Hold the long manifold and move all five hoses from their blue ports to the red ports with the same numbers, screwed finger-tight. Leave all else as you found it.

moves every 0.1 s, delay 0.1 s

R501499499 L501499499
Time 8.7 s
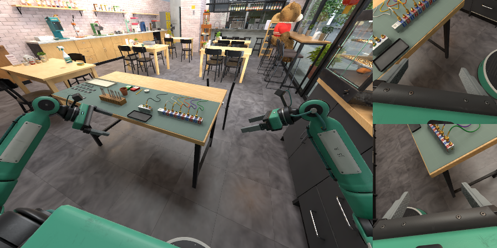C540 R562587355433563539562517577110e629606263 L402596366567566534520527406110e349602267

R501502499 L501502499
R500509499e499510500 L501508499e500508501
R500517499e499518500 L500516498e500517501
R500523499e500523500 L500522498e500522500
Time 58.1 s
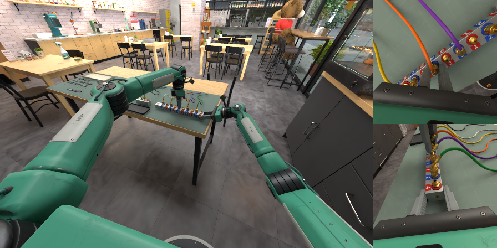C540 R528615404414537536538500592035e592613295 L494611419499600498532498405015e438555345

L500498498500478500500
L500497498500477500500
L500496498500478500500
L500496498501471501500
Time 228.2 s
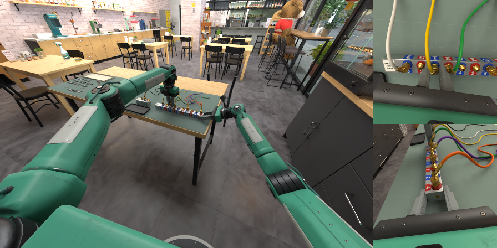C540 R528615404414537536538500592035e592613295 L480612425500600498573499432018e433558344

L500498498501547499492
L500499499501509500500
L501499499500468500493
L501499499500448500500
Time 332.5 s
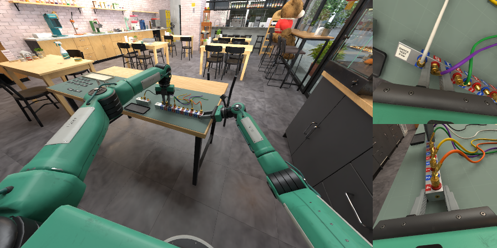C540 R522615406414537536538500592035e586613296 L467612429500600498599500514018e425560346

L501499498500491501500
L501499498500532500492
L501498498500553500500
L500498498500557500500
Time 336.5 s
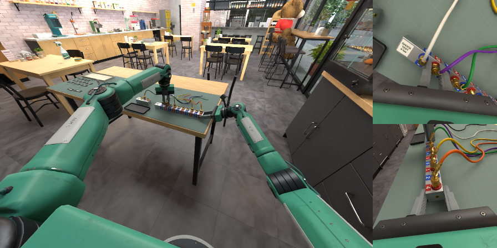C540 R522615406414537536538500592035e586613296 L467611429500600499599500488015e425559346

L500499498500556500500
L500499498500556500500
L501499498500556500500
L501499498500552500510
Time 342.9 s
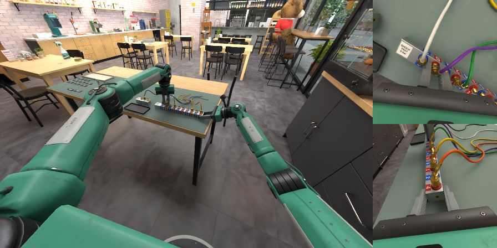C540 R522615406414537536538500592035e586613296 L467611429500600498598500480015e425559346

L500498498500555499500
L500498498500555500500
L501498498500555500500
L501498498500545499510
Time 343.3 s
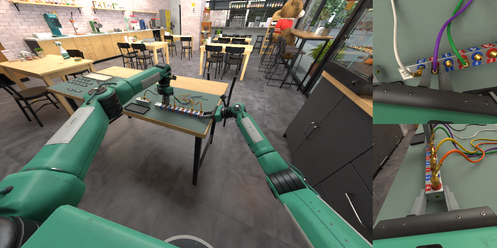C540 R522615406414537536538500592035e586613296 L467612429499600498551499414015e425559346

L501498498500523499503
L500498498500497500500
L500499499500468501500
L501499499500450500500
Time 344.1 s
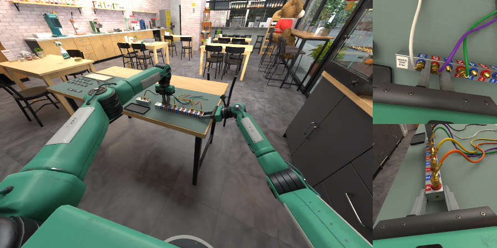C540 R522615406414537536538500592035e586613296 L467611429500600498598500481018e425560346

L500498499501445500500
L500498498501465500492
L500499498500509500500
L501499498500542500493
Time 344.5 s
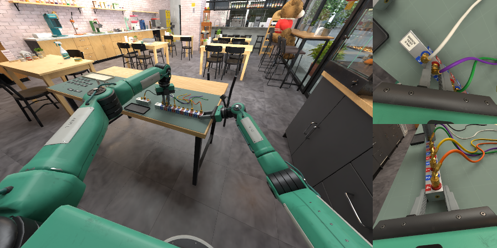C540 R522615406414537536538500592035e586613296 L467611429500600499598500521015e425560346

L501499498500555500500
L501499498500556500500
L500499498500556500500
L500499498500556500500
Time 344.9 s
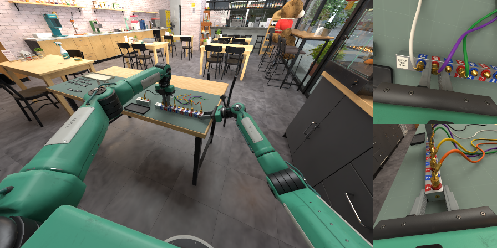C540 R522615406414537536538500592035e586613296 L467611429500600499581499442015e425560346

L500499498500555500500
L500499498500545500510
L500499498500523500503
L500499498500496500500
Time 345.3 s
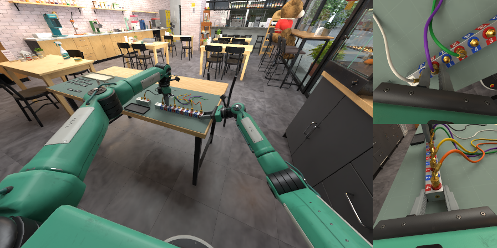C540 R522615406414537536538500592035e586613296 L467611429500600499533499405018e424560346

L501499499500468500500
L501498499500450500500
L501498498500445500500
L500499498500444500500
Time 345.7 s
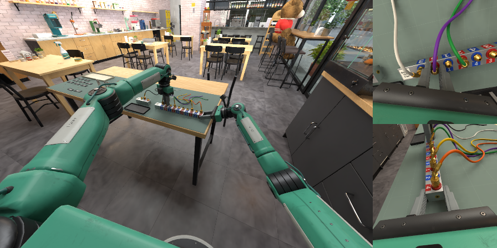C540 R522615406414537536538500592035e586613296 L467611429500600499582499443018e425560346

L500499498500445501500
L500499499500445501500
L501498499500444500500e507497501
L500499498500465500492
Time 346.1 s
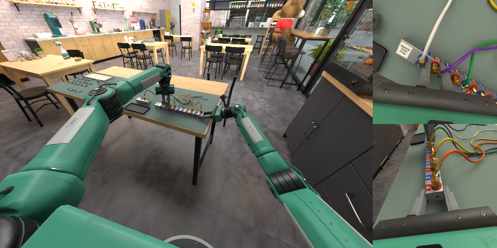C540 R522615406414537536538500592035e586613296 L467612429500600498597500523018e425559346

L500498498500509500500
L500499498500543500500
L501499498500555500500
L500499498500555500493
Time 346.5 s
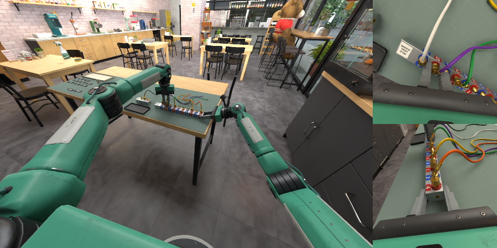C540 R522615406414537536538500592035e586613296 L467611429500600498598500481015e425559346

L501499498500556500500
L500499498500556499500
L500499498500555499500
L500499498500545500510
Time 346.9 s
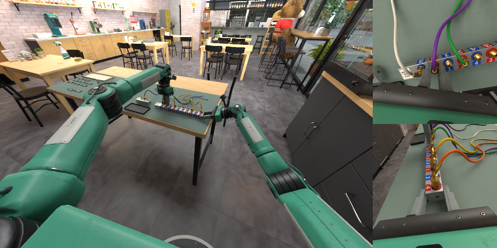C540 R522615406414537536538500592035e586613296 L467611429500600499551499414015e425559346

L501499498500524500503
hold
hold
hold
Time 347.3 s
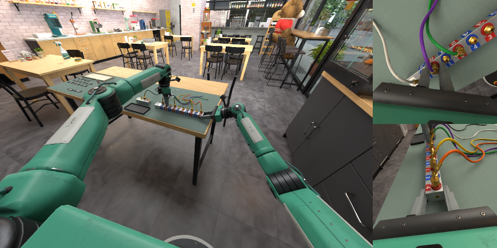C540 R522615406414537536538500592035e586613296 L467611429500600498532499405018e425559346

hold
L500498499
L499498499500497500500
L500498499500477500500
L500499498500456500500
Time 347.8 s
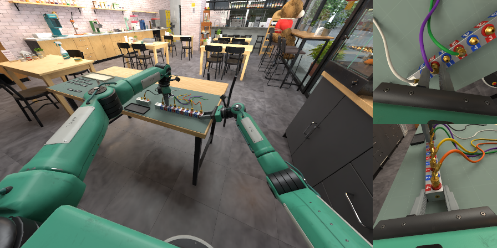C540 R522615406414537536538500592035e586613296 L467611429500600498545498411018e425559346

L500499498500446501500
L500499498500445501500
L501499499501445500500
L500499499501445500500
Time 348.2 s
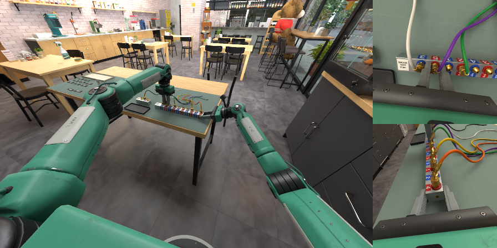C540 R522615406414537536538500592035e586613296 L467611429500600499596500472018e425559346

L500498498500444500500
L501498498500452500492
L500499498500491500500
L500499498500532500500
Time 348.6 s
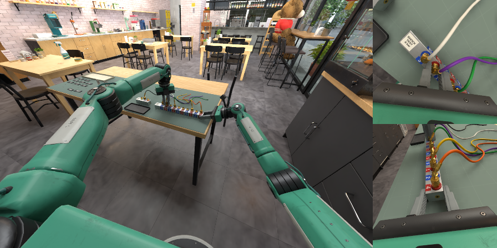C540 R522615406414537536538500592035e586613296 L467611429500600499596500526015e424559346

L500499498500552500500
L500499498500557500493
L500499498500556500500
L500499498500555500500
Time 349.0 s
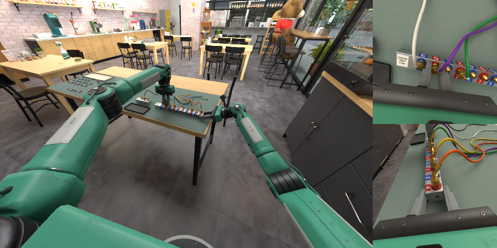C540 R522615406414537536538500592035e586613296 L467611429500600499586499449015e425559346

L500499498500556500500
L500499498500552500510
L500499498500532500503
L500499499500508500500
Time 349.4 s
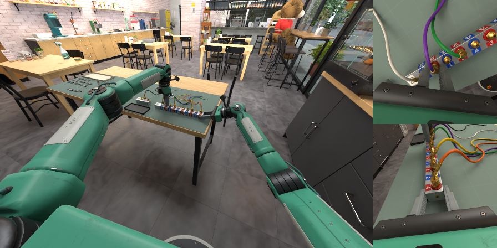C540 R522615406414537536538500592035e586613296 L467611429500600499533499406018e425559346

L500498499500479500500
L501498498500456500500
L500498498500446500500
L500499498500444500500
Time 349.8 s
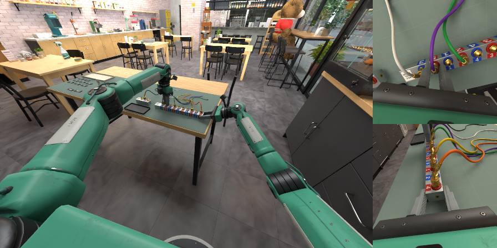C540 R522615406414537536538500592035e586613296 L467611429500600498576499435018e425559346

L500499499500444500500
L501499499500444501500
L501499498500444501500
L501498498500452500492
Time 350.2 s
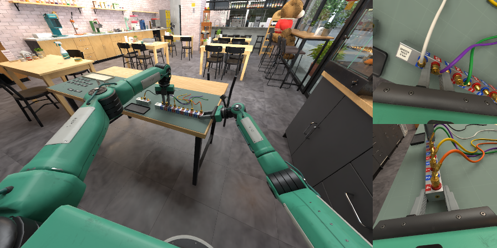C540 R522615406414537536538500592035e586613296 L467611429500600498599500514018e425559346

L500498498500492500500
L500499498501533500500
L500499498501552500500
L500499498500555500500
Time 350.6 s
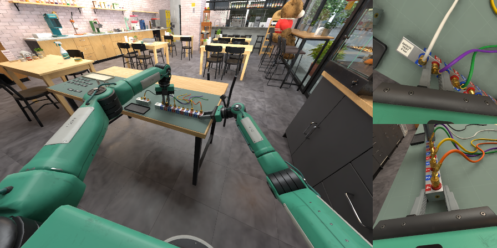C540 R522615406414537536538500592035e586613296 L467611429500600499599500489015e424559346

L500499498500556500493
L500499498500557500500
L500499498500556500500
L500498499500552500510
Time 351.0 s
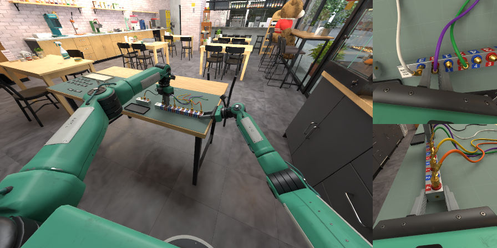C540 R522615406414537535538500592035e586613296 L467611429500600499557499418015e424559346

L500498499500532500503
L500498498500508500500
L500499498500478500500
L500499498500456500500
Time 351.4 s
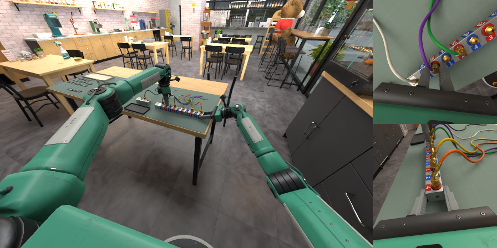C540 R522615406414537536538500592035e586613296 L467611429500600499545499411018e424559346

L501499498500446500500
L501499498500444500500
L500499499500445501500
L500499499500444501500
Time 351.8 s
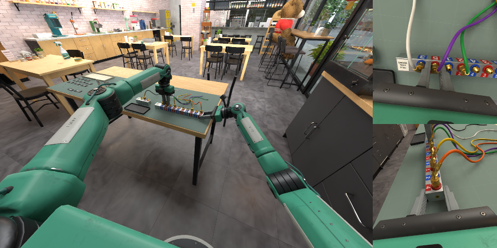C540 R522615406414537535538500592035e586613296 L467611429500600498596500472018e425560346

L501498498500444500500
L500498498500452500492
L500499498500490500500
L500499498500533500493
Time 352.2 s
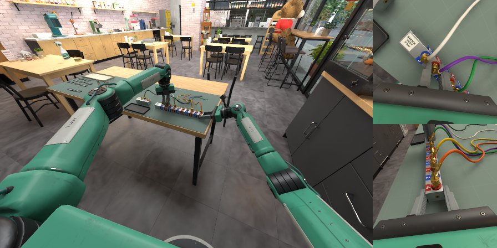C540 R522615406414537535538500592035e586613296 L467611429500600498596500526015e425560346

L500499498500552500500
L500499498500556500500
L500499498500556500500
L500499498500556500500
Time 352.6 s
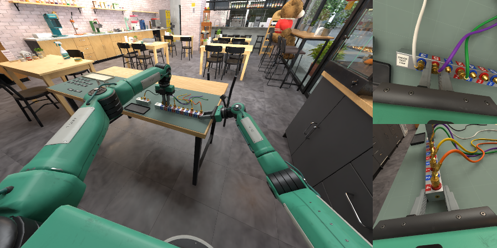C540 R522615406414537535538500592035e586613296 L467611429500600498586499449015e425560346

L500499499500556500500
L500499499500551500510
L500499499500532499503
L500499498500508499500
